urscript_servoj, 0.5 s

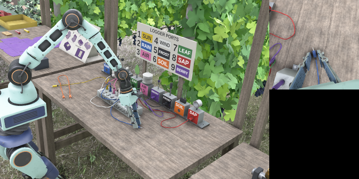R joints 24 41 -12 104 -8 19 38, 477 -361 29, 15 -31 -94, -90 -44 0, 28. Torso joints 367. Base. Camera -453 -1362 922, 60 66 -45, 76 -65 5
servoj([0.4270, 0.7085, -0.2156, 1.8212, -0.1340, 0.3244, 0.6673])
rq_move(203)
set_torso([0.367])
set_base([0.000, 0.000, 0.0000])

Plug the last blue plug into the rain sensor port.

servoj([0.4413, 0.7176, -0.2029, 1.8160, -0.1292, 0.3219, 0.6595])
rq_move(255)
set_base([0.000, 0.000, -0.0002])
